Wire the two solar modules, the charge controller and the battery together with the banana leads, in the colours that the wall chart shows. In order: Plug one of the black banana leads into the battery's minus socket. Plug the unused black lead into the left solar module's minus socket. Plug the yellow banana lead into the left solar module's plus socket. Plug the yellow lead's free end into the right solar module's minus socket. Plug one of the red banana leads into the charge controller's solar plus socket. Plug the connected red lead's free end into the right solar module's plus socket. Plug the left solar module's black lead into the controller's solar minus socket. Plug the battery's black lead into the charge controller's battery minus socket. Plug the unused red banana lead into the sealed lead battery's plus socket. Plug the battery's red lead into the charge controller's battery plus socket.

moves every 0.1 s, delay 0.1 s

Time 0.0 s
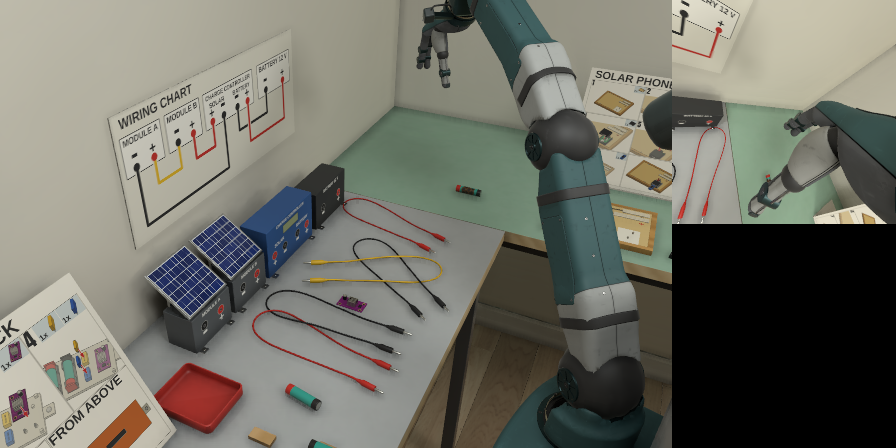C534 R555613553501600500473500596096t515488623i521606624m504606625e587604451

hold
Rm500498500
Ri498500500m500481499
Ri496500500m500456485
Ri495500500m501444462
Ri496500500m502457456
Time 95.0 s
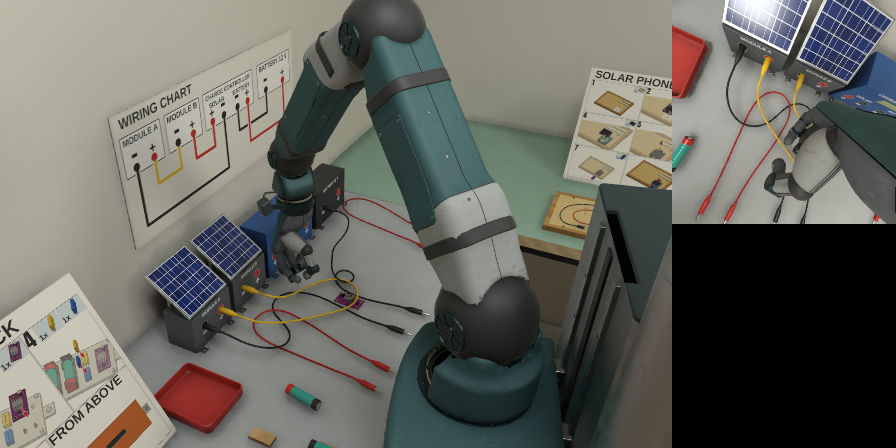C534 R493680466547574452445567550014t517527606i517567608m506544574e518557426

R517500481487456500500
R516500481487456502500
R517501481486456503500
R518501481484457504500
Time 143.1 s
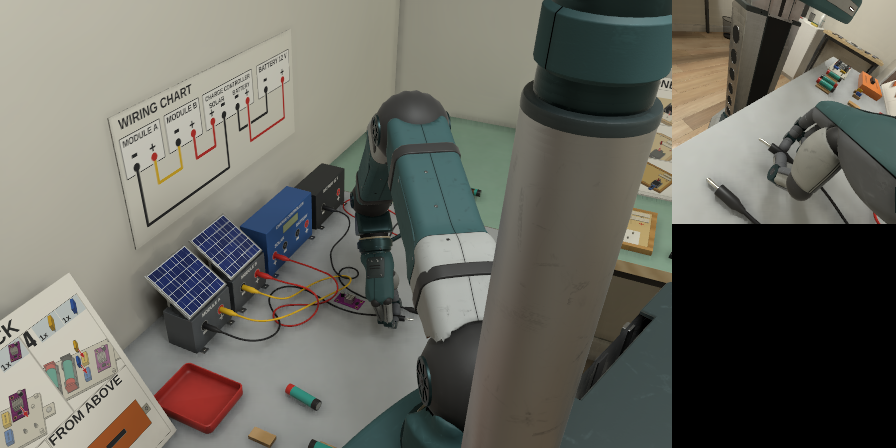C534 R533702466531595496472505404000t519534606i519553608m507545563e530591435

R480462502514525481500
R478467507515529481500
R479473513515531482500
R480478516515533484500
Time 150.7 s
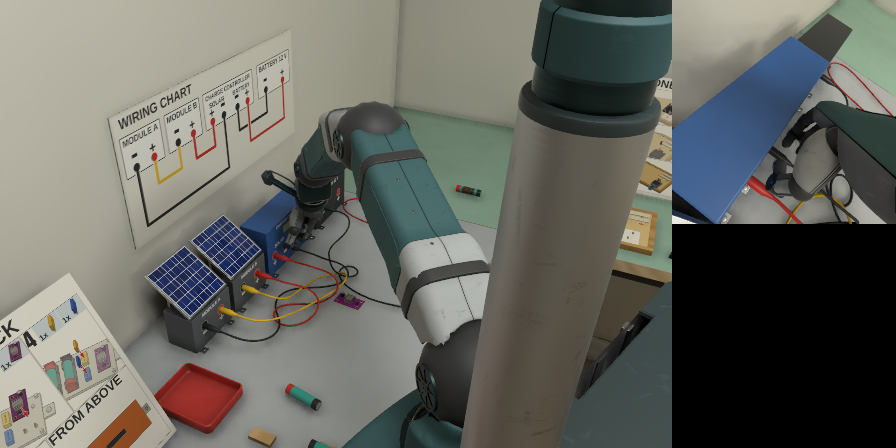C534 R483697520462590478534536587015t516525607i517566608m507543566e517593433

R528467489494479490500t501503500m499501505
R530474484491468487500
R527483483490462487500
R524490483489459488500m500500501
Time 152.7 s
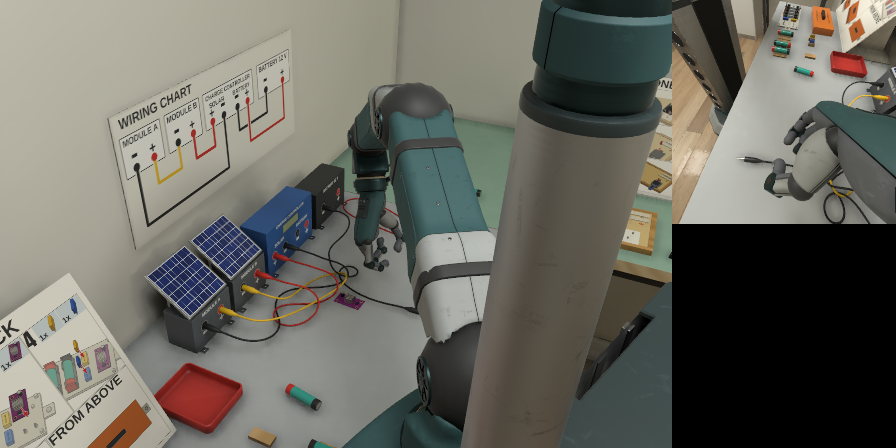C534 R534682485551586495442530424014t517527607i517567607m506543574e531588434

R512533492488477518500
R504536497493485511500
R499531499496492506500
R499522500498495504500
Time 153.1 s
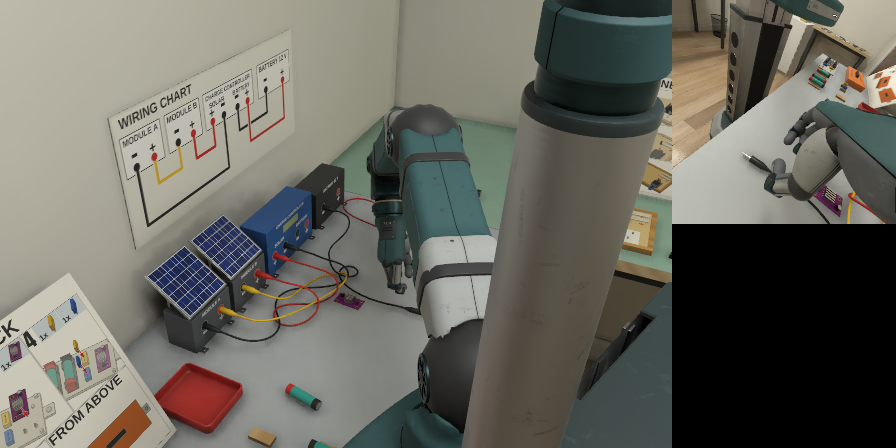C534 R539696481529595494468504405014t517527607i517567607m506543574e535598438

R499511500
R500504500500499501500
hold
hold
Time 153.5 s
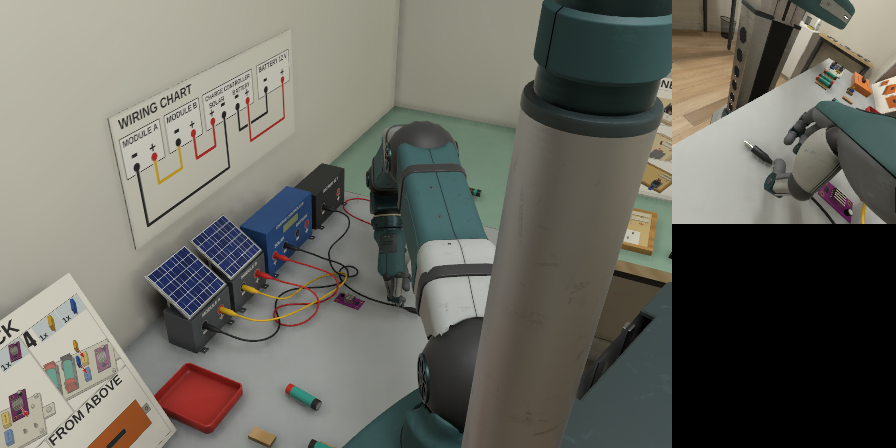C534 R539702481526596493473500404014t517527607i517567607m506543574e535603439

R503502499500501500500
R506506498500502500500
R510510497500502500500
R511513496500503500500
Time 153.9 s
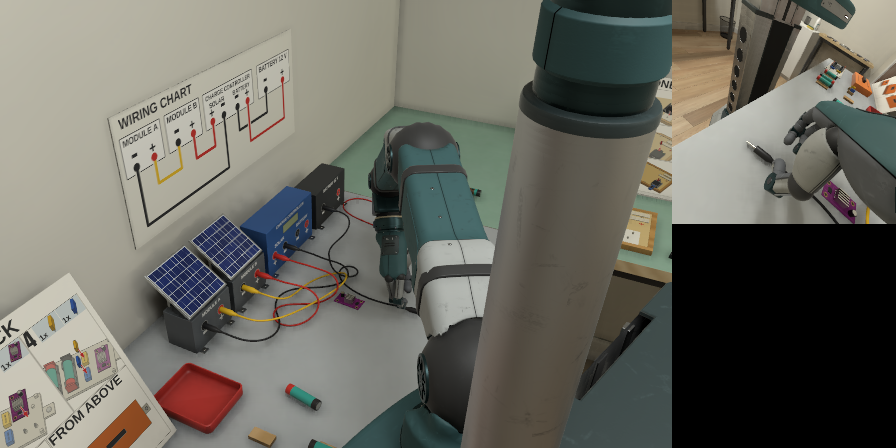C534 R540703481526596493471500404014t517527607i517567607m506543574e535604439

R508514497
R503513498
R501509499
R500505500
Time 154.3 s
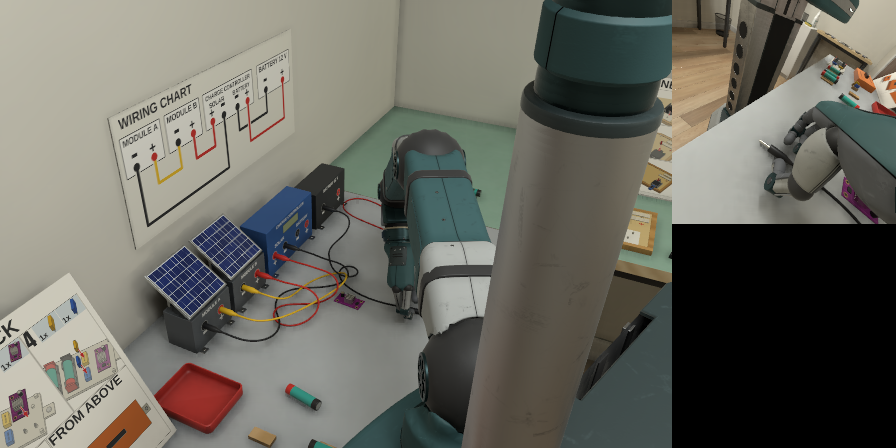C534 R544709480526596492469500405014t517527607i517567607m506543574e538607440

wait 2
R500500500
hold
Rt500505500i500495500
hold
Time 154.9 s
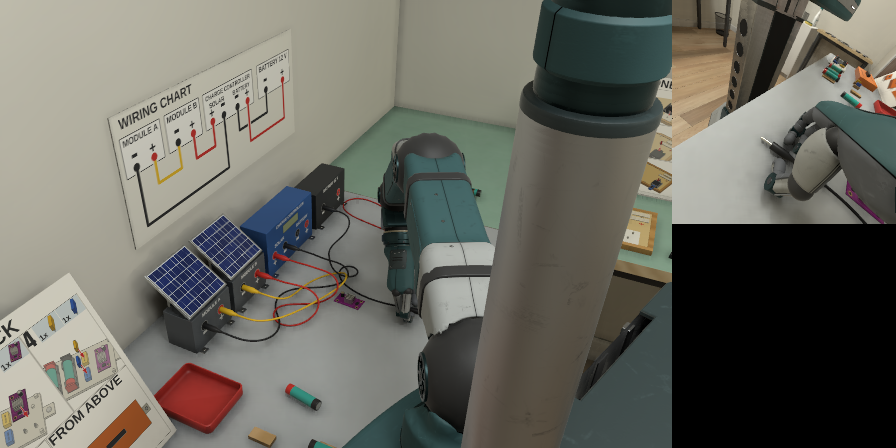C534 R544710480526596492469500405014t517527607i517567607m506543574e538608440

R500501500
Ri501495500
Ri501495500
Rt501501500i501495500
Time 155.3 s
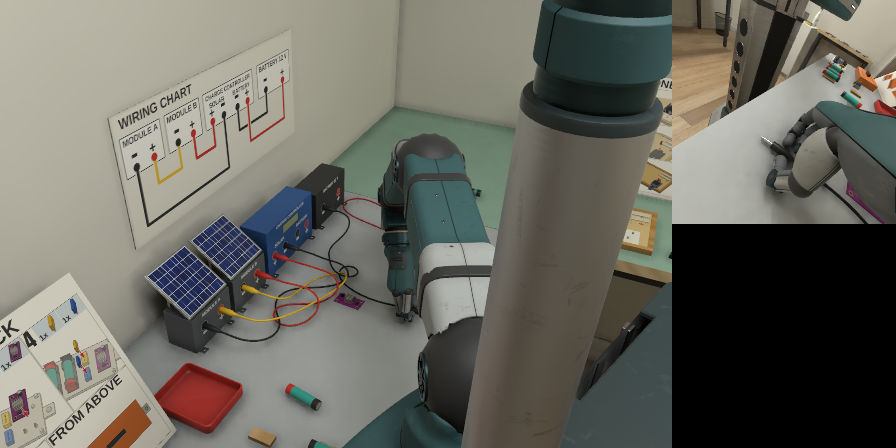C534 R544710480526596492469500405007t517531607i518563608m506543574e538608440

Rt500502500i500495500
Rt500503500i500495500
Rt500504500i500495500
Rt500499499i500499499
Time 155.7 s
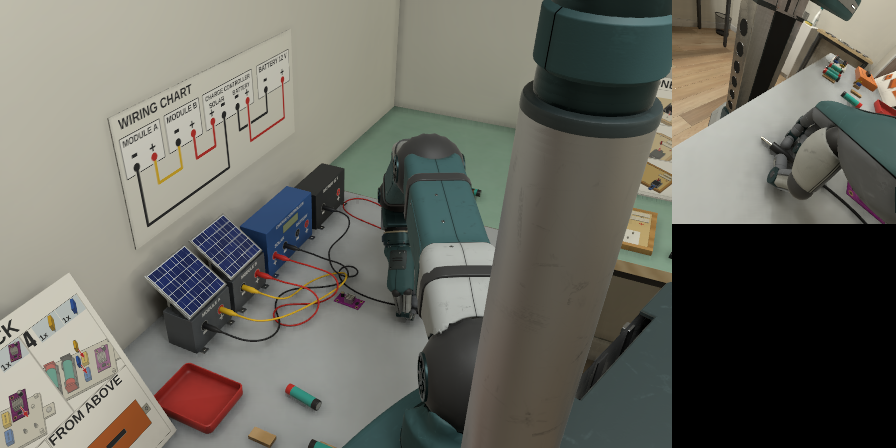C534 R544710480526596492469500405002t517533607i518557608m506543574e538608440

R500499500t501502498i501497498m500500499
Rt501506496i501494496m500500497
Rt501508496i501493496
Rm500500497
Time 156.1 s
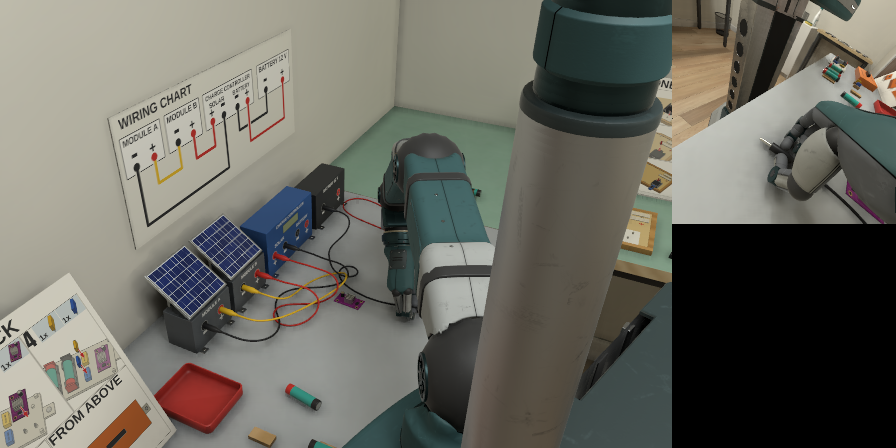C534 R544710480526596492469500405000t518534606i519555607m506543573e538608440

Rt501508497i502492496m500500497
Rm500500497
R500499500t501510496i502490495m500500497
R500497500t502515492i502486491m500500497
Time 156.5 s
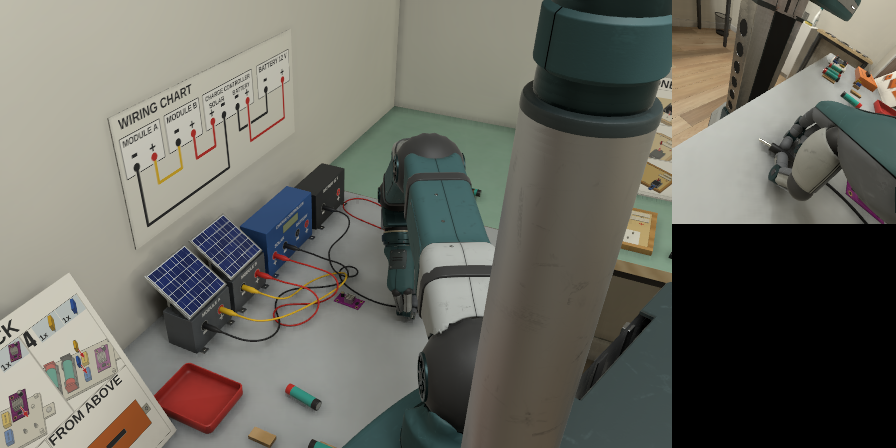C534 R544710480526596492469500405000t518535606i520555608m506544569e538608440

R500493500t502516491i501485490m500500497
R499485501501502498500t503517490i502484489m500500497
R497476503503506495500m500500497
R495468506506513489500
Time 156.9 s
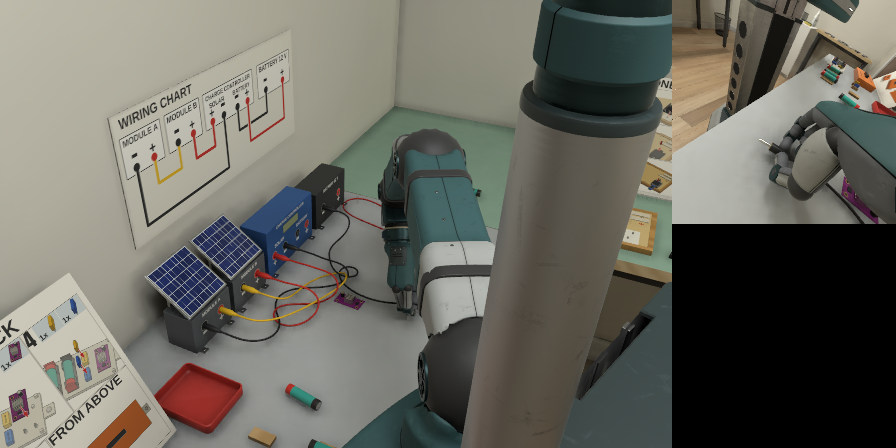C534 R544707480527596492468501405000t517536606i519554608m506544566e538605440

R492465510508520484500m500501498
R489466514510525481500
R487470518512529481500
R486475520513531481500
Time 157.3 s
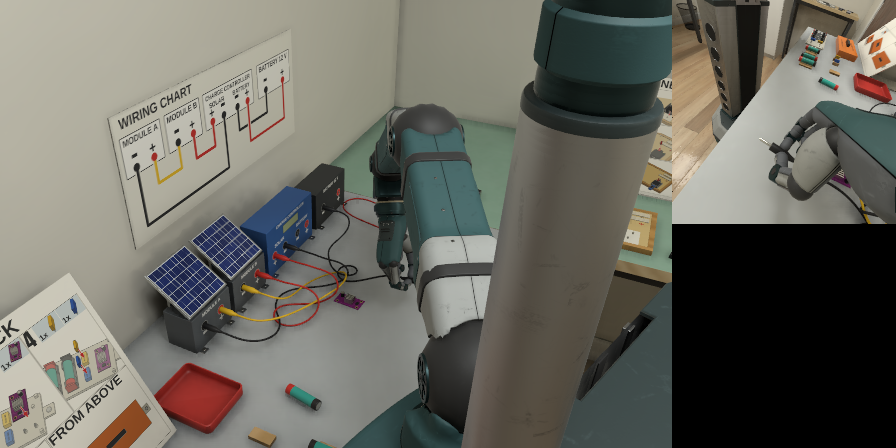C534 R541692484545589493446521418000t518536606i519554608m506544563e535595437

R485480520513532483500
R485484521513533485500
R485486522513534486500
R485488522512535488500
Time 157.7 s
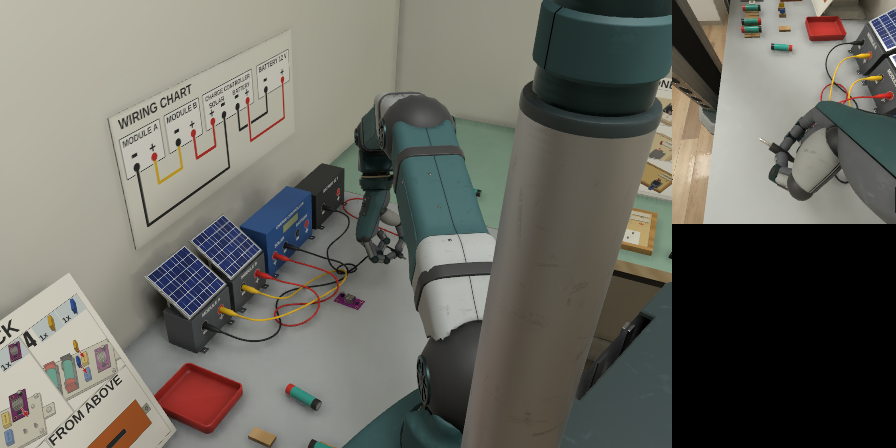C534 R535683492561577484425550456000t518536606i519554608m506545563e532593436

R486490522512535490500
R486492522513536491500
R485493522513536493500
R485495521512536494500
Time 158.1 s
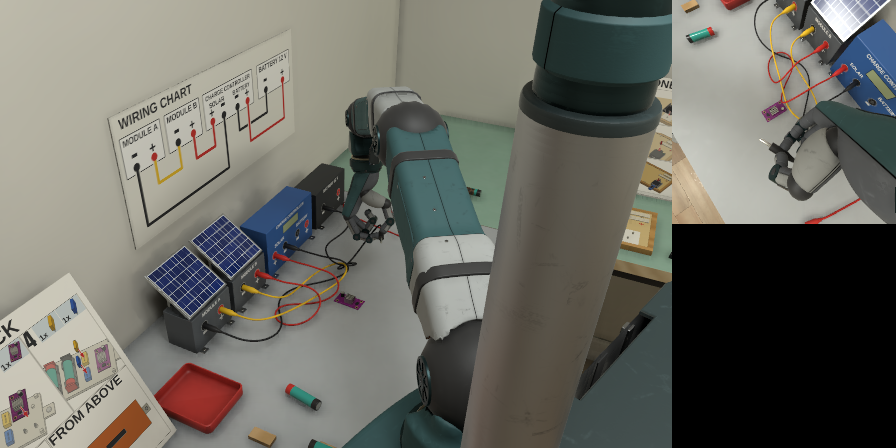C534 R528678501560572465425566508000t518536606i519554608m506545563e530595436

R485497521512536496500
R485499520512537498500
R484500520512537499500
R483503519512537501500
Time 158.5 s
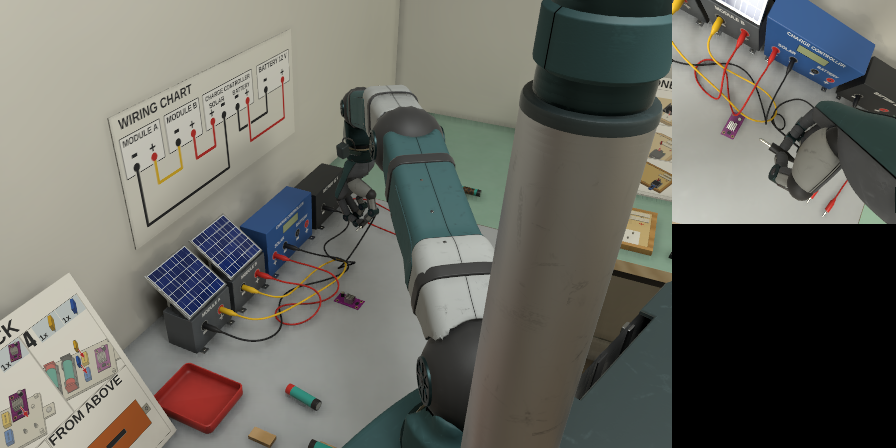C534 R520677509541576449447565555000t518536606i519554608m506545563e529597437

R483506518511537502500
R484509516511537504500
R484513515511537506500
R484518513511537507500
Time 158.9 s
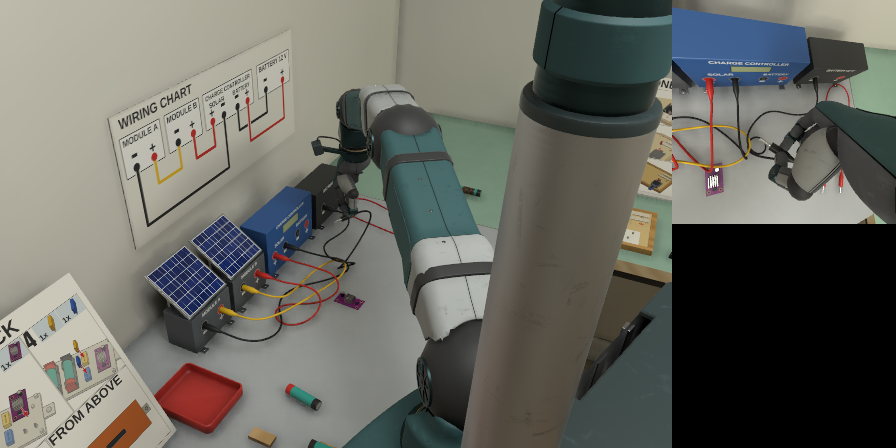C534 R512679517510585448485553584000t518535606i519554608m506545563e528596436

R483522511511536509500
R484526508510534510500
R485529505509530510500t502517491i504484488
R485528505507523509500
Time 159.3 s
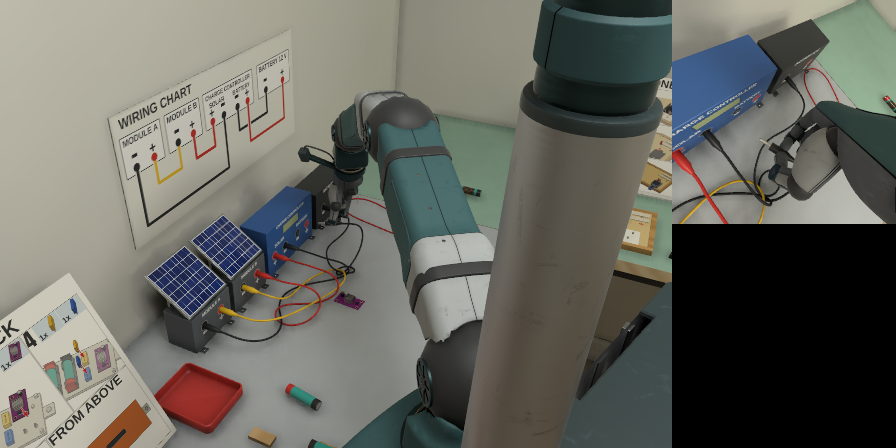C534 R504688523475590465526541588000t518535606i519554608m506545563e526593435

R486525505505516507500
R489517504503509504500
R493509503
R496504502
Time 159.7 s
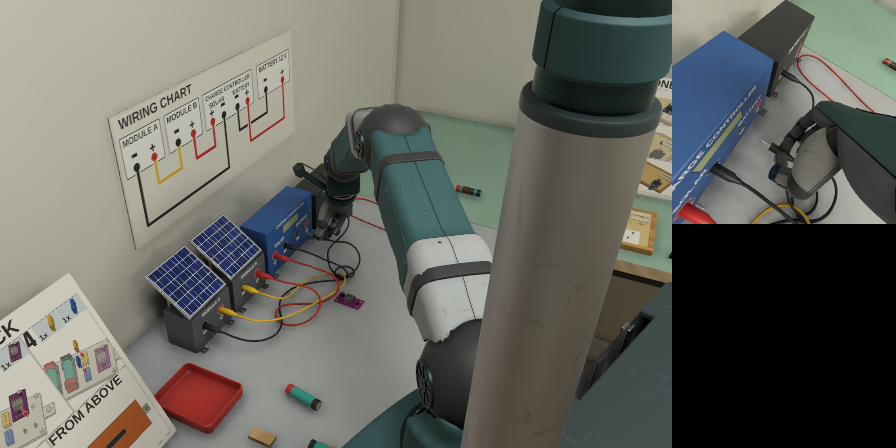C534 R497698525459589481544538581000t518536606i519554608m506545563e524596436

R499502501500499500500
R500500500
hold
hold
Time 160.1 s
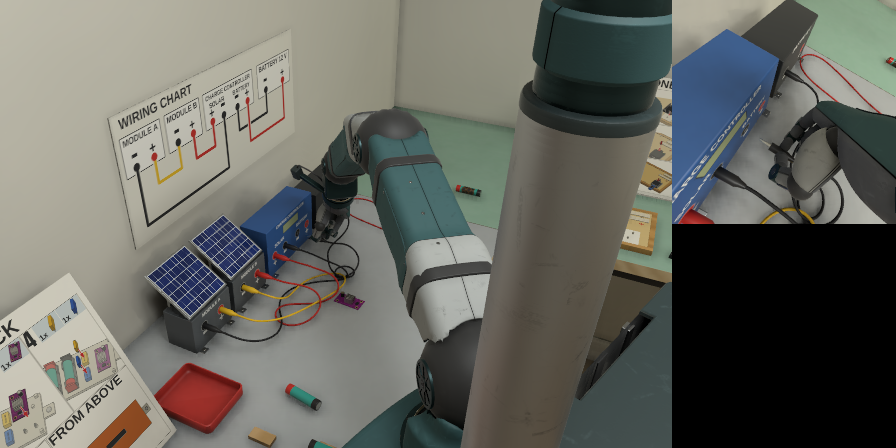C534 R496700526459589481544538582000t518536606i519554608m506545563e524598436

hold
hold
R499499500
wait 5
R499501501
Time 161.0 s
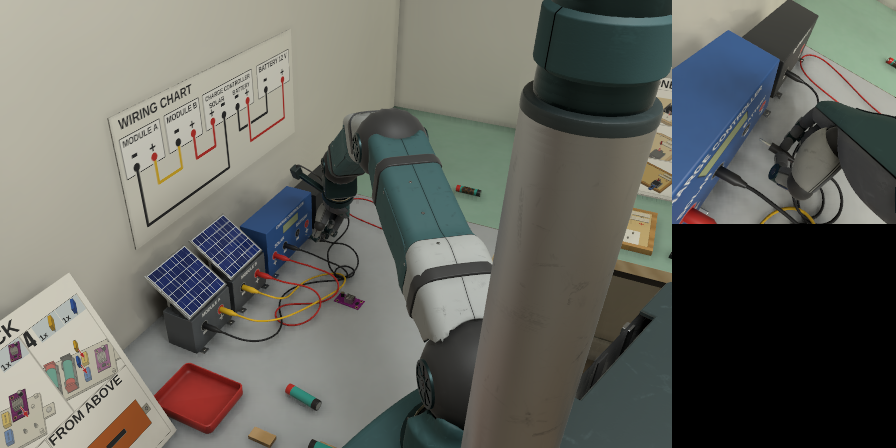C534 R496699526459589481543538582000t518536606i519554608m506545563e523597436

R498501503501499500500
R496502504
R496502504502499500500
R496501504502498500500
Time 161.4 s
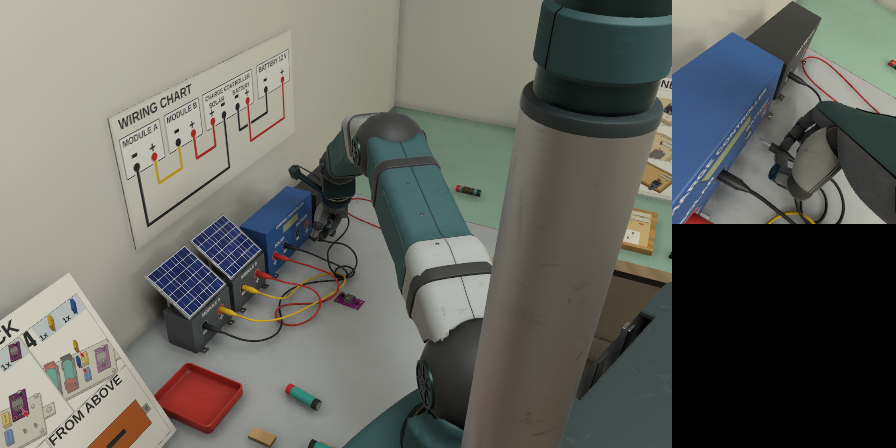C534 R495700527459589481543537582000t518536606i519554608m506545563e523599436

R496501503
R496501503501499500500
R495500503
R495500503
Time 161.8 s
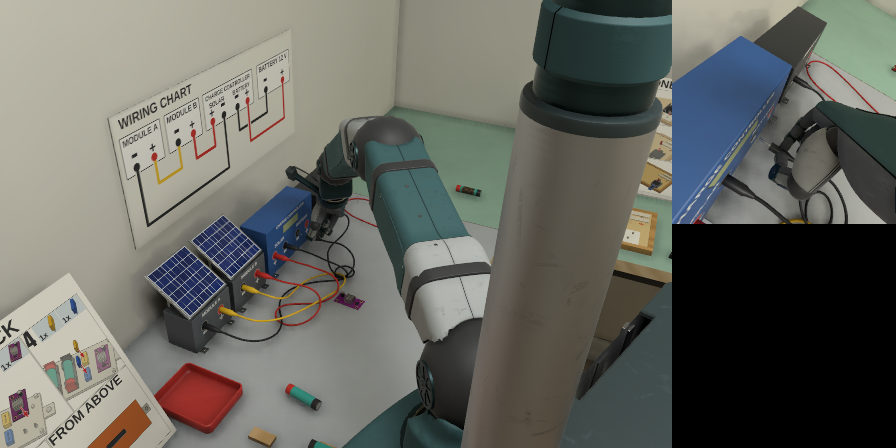C534 R493700529459590482541535584000t518536606i519554608m506545563e522600437

R495500502500499500500
R494500502
R494499503t501516491i504483487
R496500502
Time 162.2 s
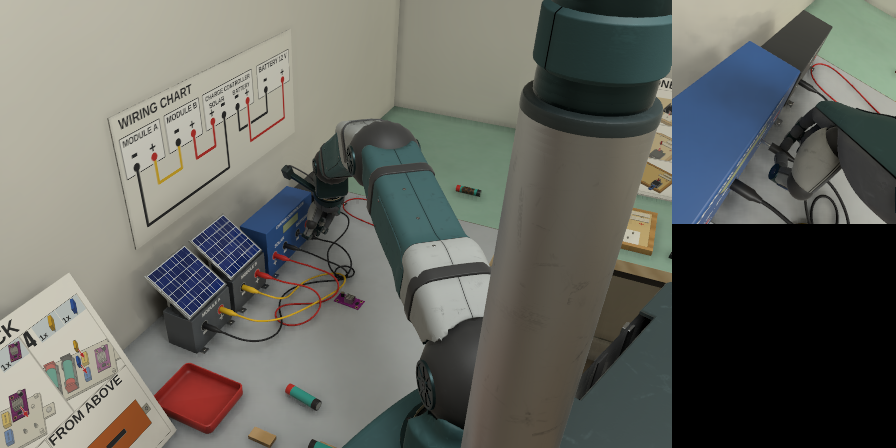C534 R491700530459590482540536584000t518536606i519554608m506545563e521602437

R497500502
R498500501
R498500500500499500500
hold
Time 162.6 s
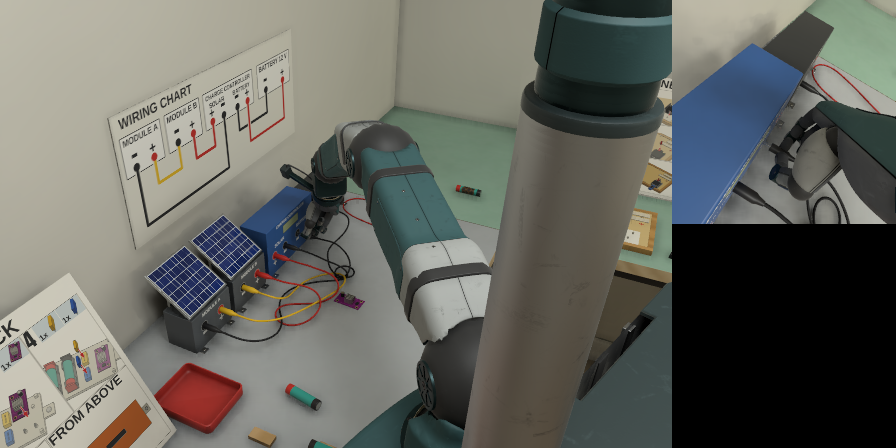C534 R490700530459589482540536584000t517536606i519554608m506545563e521603437

hold
hold
R498500500
R496500501
R494500502500499500500
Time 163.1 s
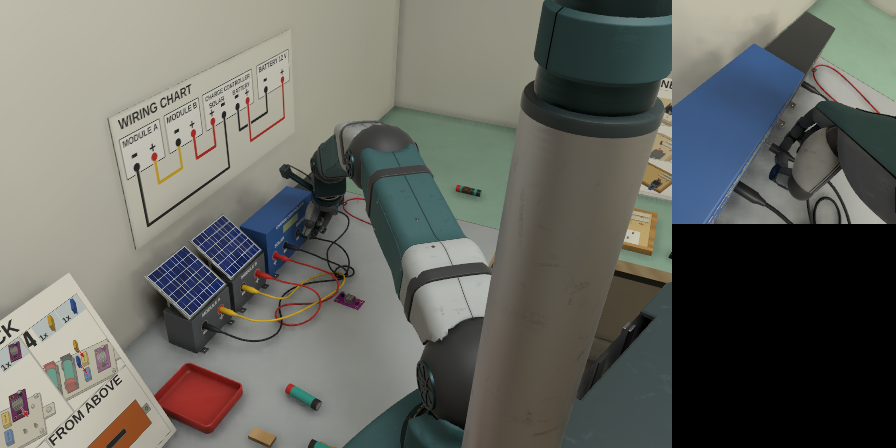C534 R490700530459589481540536585000t517536606i519554608m506545563e521604437

R493500503
R494500504
R492500503500499500500
R491500504
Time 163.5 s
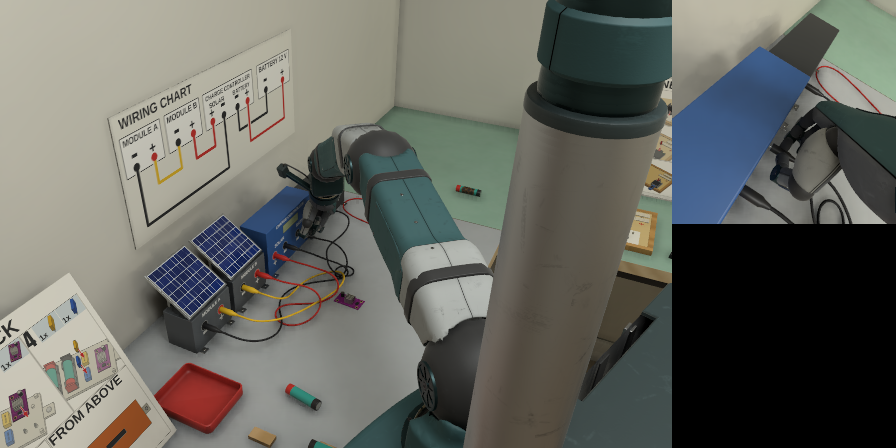C534 R489700531460589481539536585000t516536606i519555608m506545563e520606437

R491500504
R492500504501499500500t504515492
R500500500500499500500t504516491i504484489
hold
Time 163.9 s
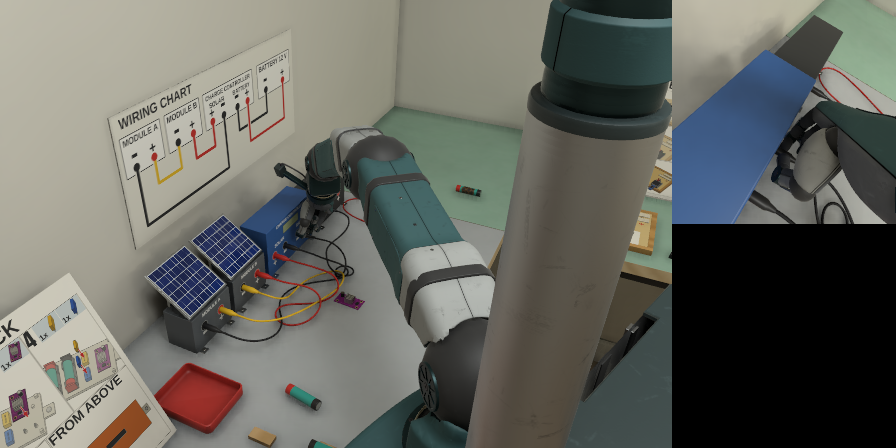C534 R487700532459589481538536585000t515536606i519555608m506545563e519608438

R500501500
R499500500500500500500
hold
R500500501
R500500500501499500500t502509495i502490494
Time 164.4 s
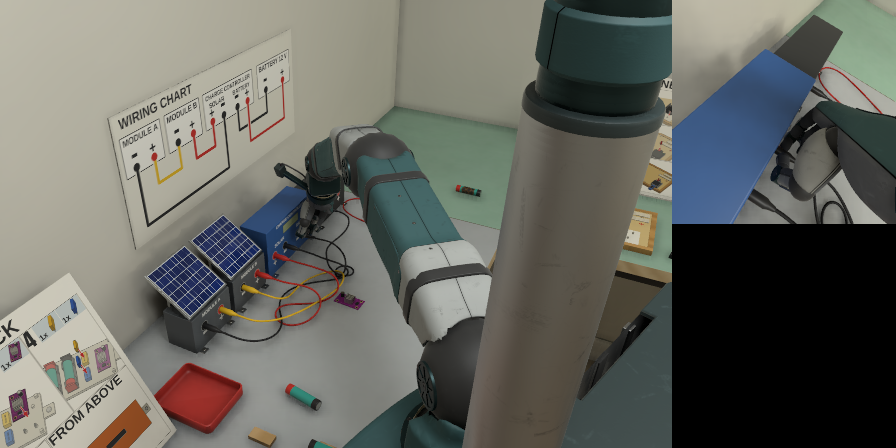C534 R487700532460589480539536585000t516536606i519555608m506545563e520607437

R501500500t500501500i500499500
Rt500498500i500502500
Rt500496500i500504500
R502496499t500491500i499512499m500500502
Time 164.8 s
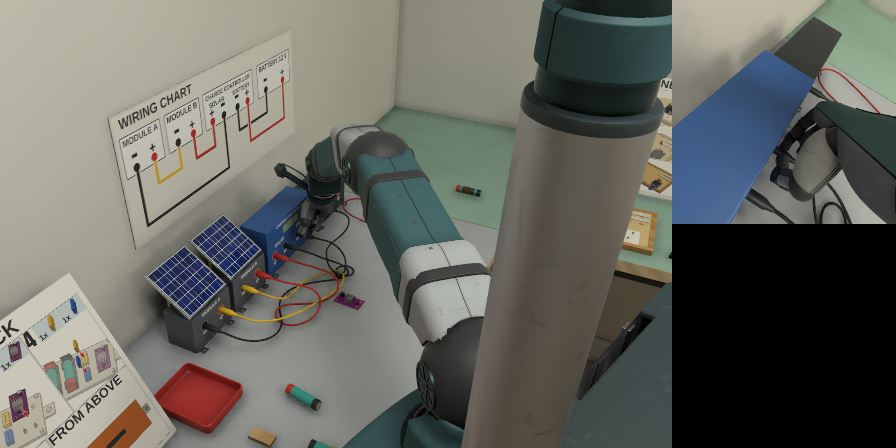C534 R487700532460590481538535586000t516535606i519555609m506545563e520606437

R506487500500501500500t500489501i498514499m500499506
R511476499499499499500t501494501i499509499m500498507
R518467495497493496500t501499500i499502500m500499507
R521466489495484492500t501502500i500499500m500500506
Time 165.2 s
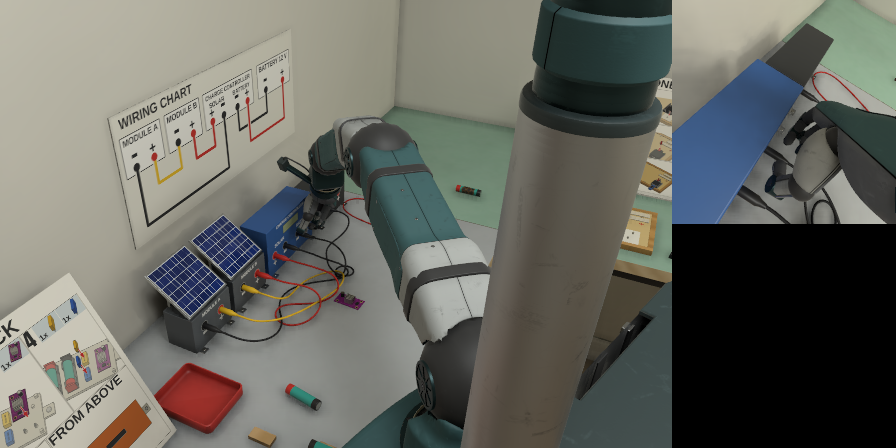C534 R490695531461590481538535585016t516525607i517568608m506543568e521602437

R519469483493473489500
R512476478491465487500
R501483476490460488500
R494488476489458489500m500500501
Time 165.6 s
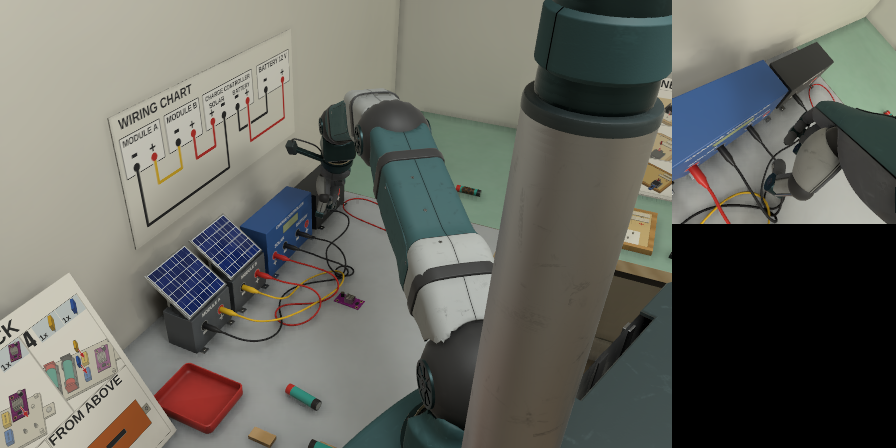C534 R499682524484592463512539591014t517526606i517567608m506543574e524594435

R491491475489458491500
R489492475489458493500
R488492474489458494500
R488493474489458496500
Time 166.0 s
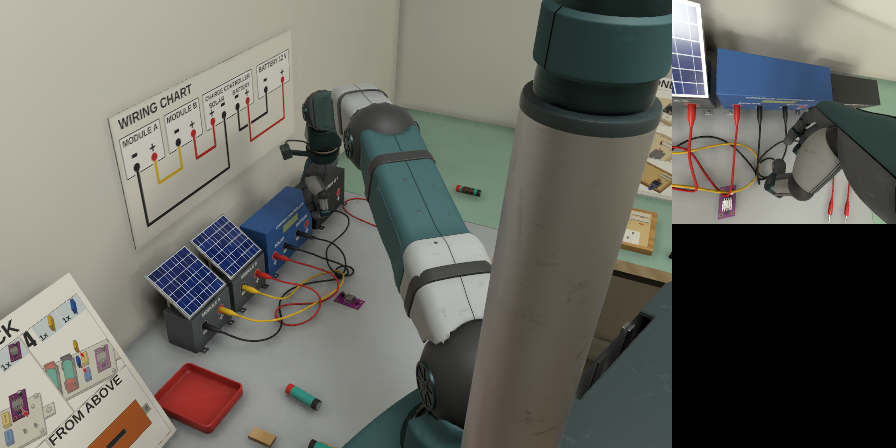C534 R497678513524585452465553577014t517527607i517567608m506543574e520595434

R488494473488458497500
R488494473488458498500
R488494473488459499500
R488494472487459501500
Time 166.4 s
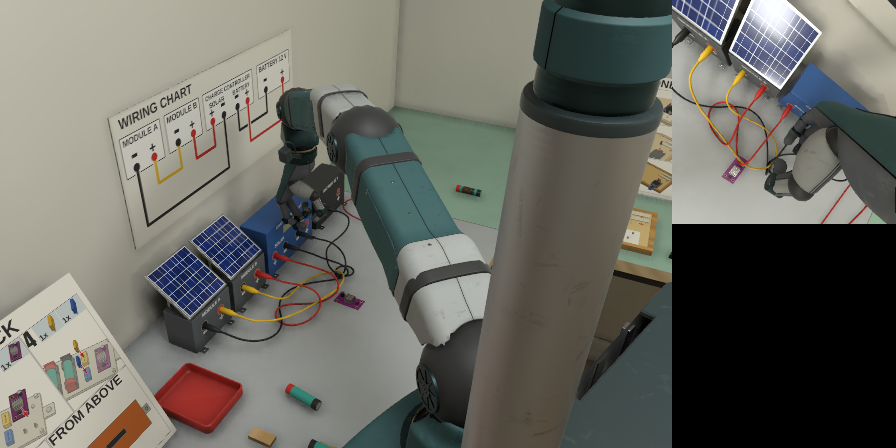C534 R493674503554576464432565535014t517527607i517567608m506543574e514595433

R489494472487459502500
R490494472486459503500
R490494472485459504500
R490494472485459505500
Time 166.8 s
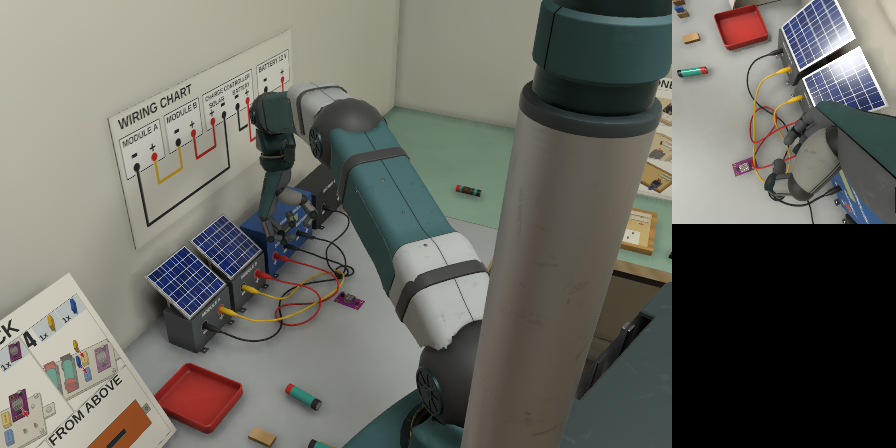C534 R489671492567573489427564478014t517527607i517567608m506543574e509591429

R491493473484460506500
R492492473483461507500
R492493473482461508500
R492493473481462509500
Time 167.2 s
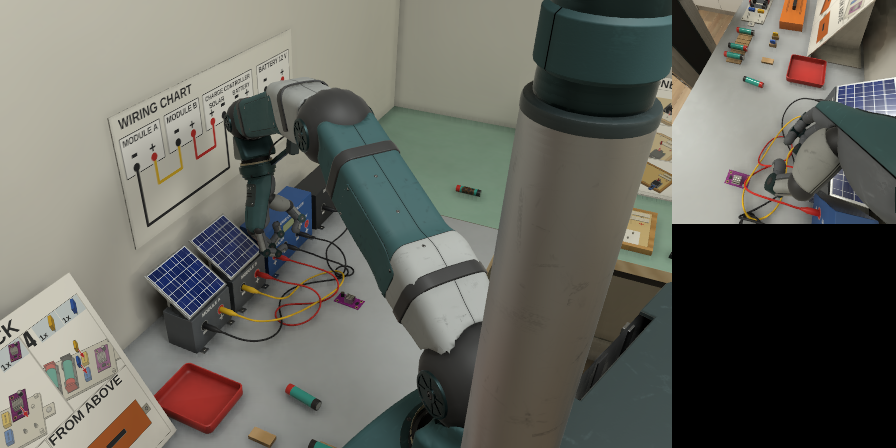C534 R485669481560579510450548427014t517527607i517567608m506543574e504586424

R492492474480463510500
R493493476480465511500
R494494479482470510500
R495495482484475509500
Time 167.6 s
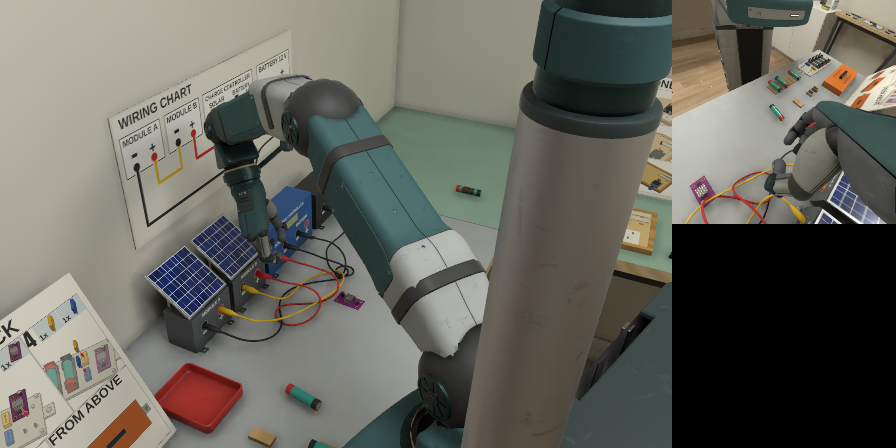C534 R481666470540590515494519402014t517527607i517567608m506543574e501581420

R496496486487481507500
R497497492492488505500
R499499497496495502500
R500500499
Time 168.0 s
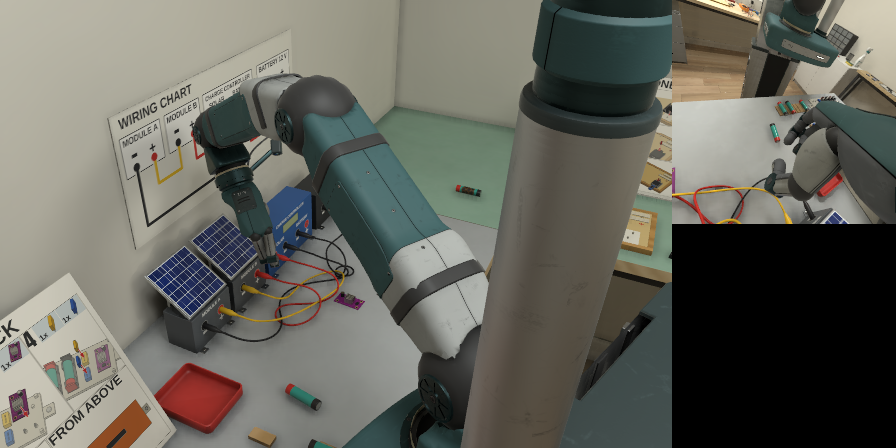C534 R479664464527596507522501402014t517527607i517567608m506543574e500580418

hold
hold
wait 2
R501500501
hold
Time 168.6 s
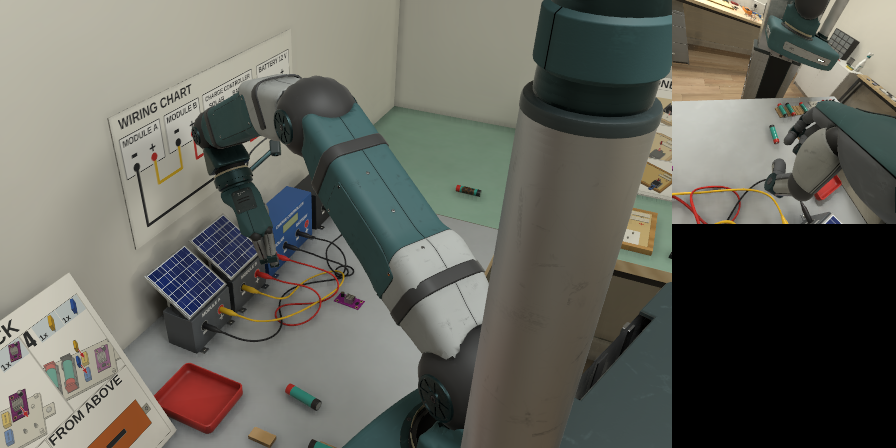C534 R479664464526596506523500403014t517527607i517567608m506543574e500580418

R501500500
hold
hold
B500500499
B500500496
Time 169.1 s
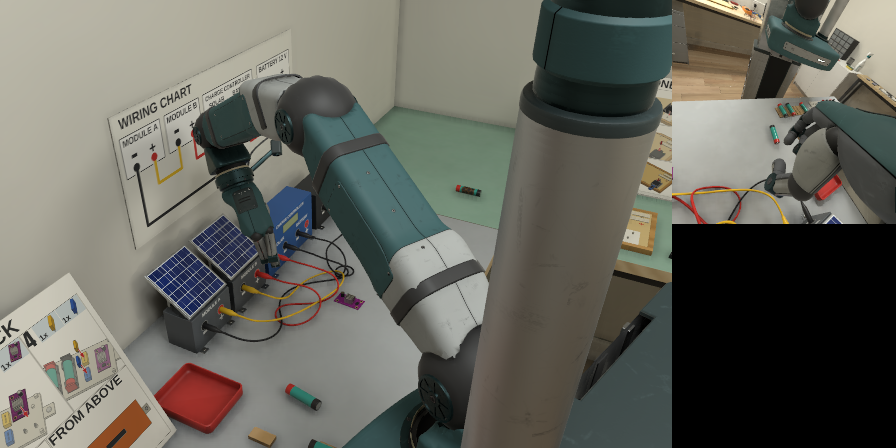C534 R479664464526596506522500403014t517527607i517567608m506543574e500580418

B500500489
B500500480
R501500501 B500500471
B500500463
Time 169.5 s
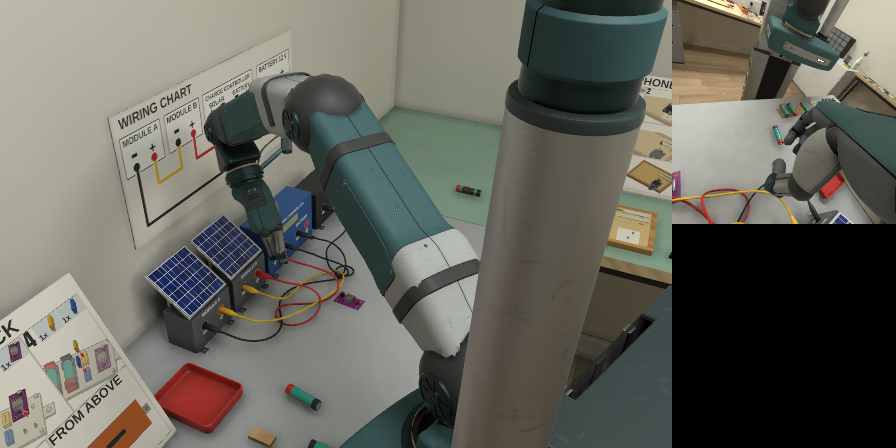C534 R484664466527596505518500402014t517527607i517567608m506543574e502580420

B500500455
B500500448
R501500500 B500500442
B500500436
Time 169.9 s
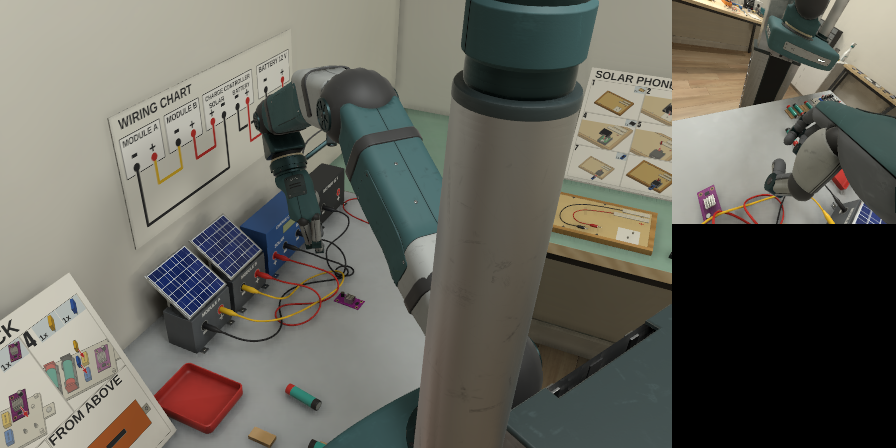C534 R501664475527596501504500400014t517527607i517567608m506543574e512580426

B500500430
R501500500 B500500426
B500500422
B500500419
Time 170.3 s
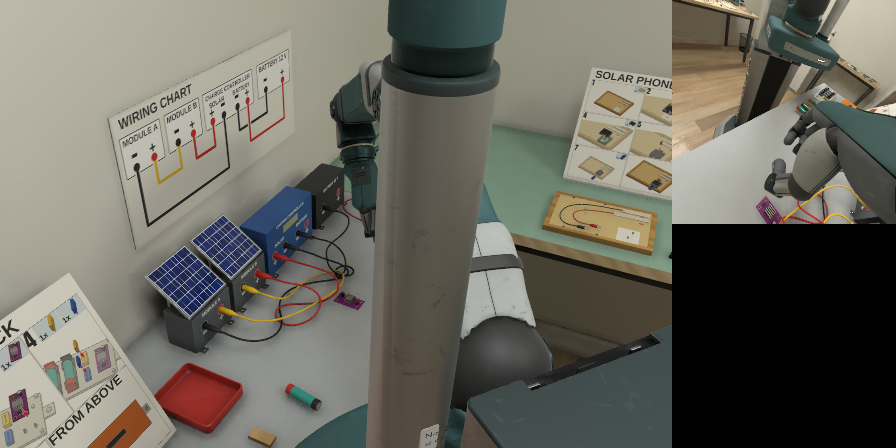C534 R530664482527596496483500401014t517527607i517567608m506543574e529580432

B500500417
B500500417
B500500416
B500500417
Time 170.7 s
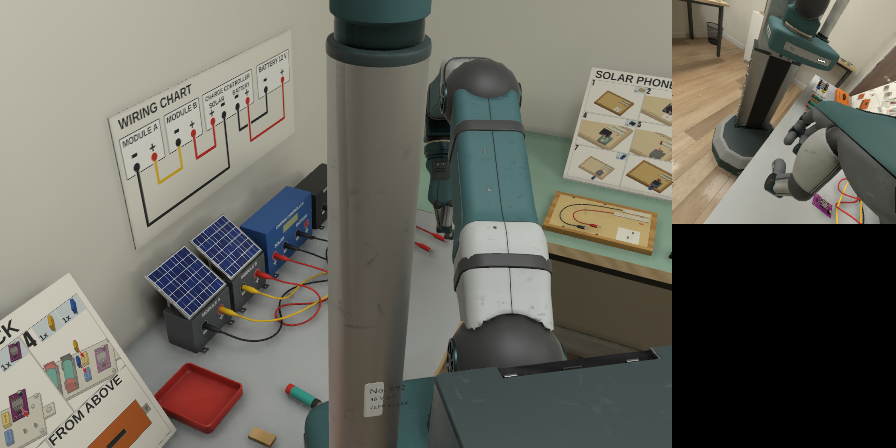C534 R564664483525596489460500408014t517527607i517567608m506543574e551580434

B500500418
B500500421
B500500425
B500500429
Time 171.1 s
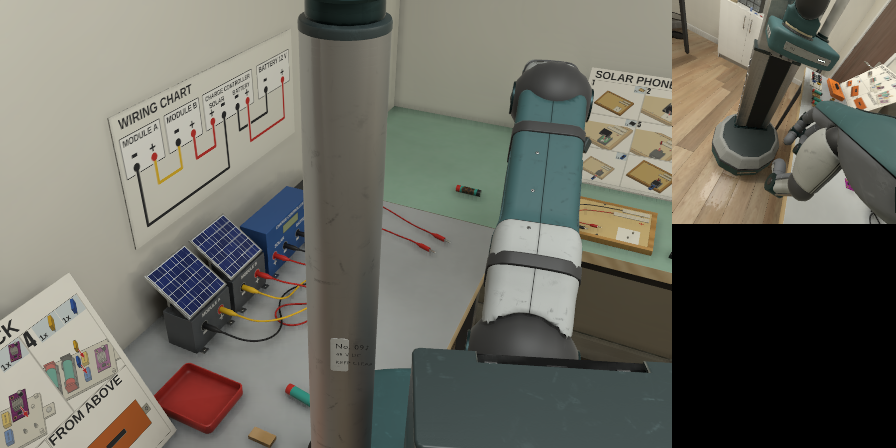C534 R597664476521596484439500421014t517527607i517567608m506543574e573580431

B500500434
B500500440
B500500447
B500500454
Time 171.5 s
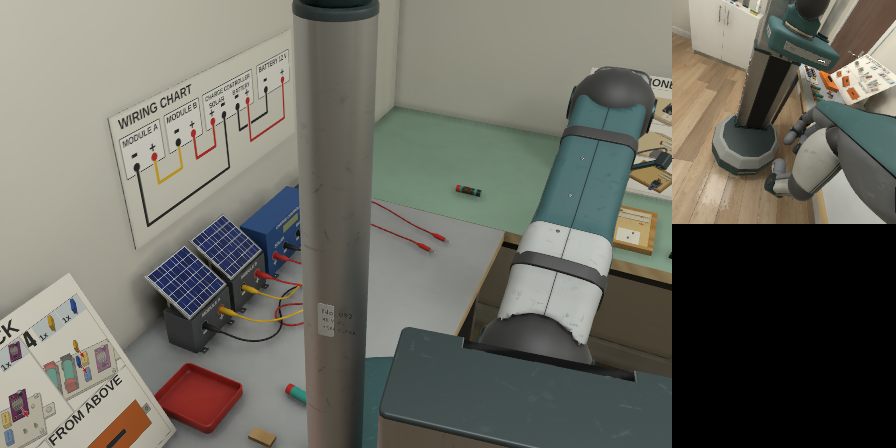C534 R621664464518596480425500434014t517527607i517567608m506543574e589580425

R499500501 B500500462
B500500470
B500500478
B500500487
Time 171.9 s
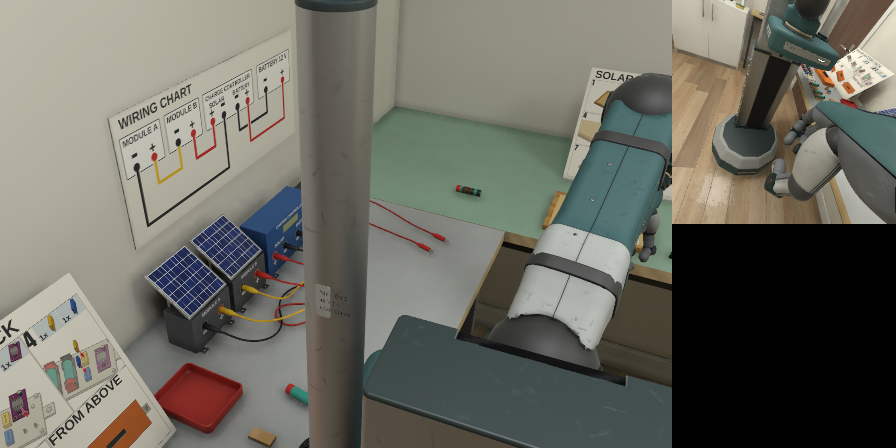C534 R633664456516596478418500442014t517527607i517567608m506543574e598580420

R499499501 B501500495
B508500500
R499500501 B520500501
B534500500
